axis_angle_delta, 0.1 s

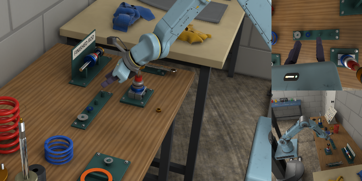R 679 -5 124, 72 11 -68, 15 -99 0, 45. Camera 197 1211 860, 26 -82 -51, -94 -33 6

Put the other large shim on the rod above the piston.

position: 1.6 4.1 -1.9; rotation: 0.04 -0.60 -0.80 1.2
